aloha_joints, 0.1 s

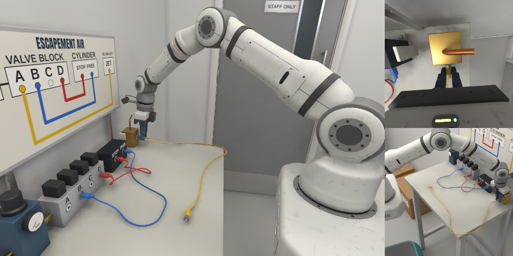R joints 19 56 71 4 48 -36, 714 -218 46, 9 2 -100, 24 -97 0, 12. Torso joints 553. Base. Camera 219 510 418, 33 -88 -36, -93 -36 4
[0.337, 0.985, 1.238, 0.069, 0.840, -0.620, 0.11, 0.553, 0.000, 0.000, 0.000]

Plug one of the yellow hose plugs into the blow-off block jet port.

[0.333, 1.003, 1.202, 0.083, 0.846, -0.624, 0.00, 0.553, 0.000, 0.000, 0.000]
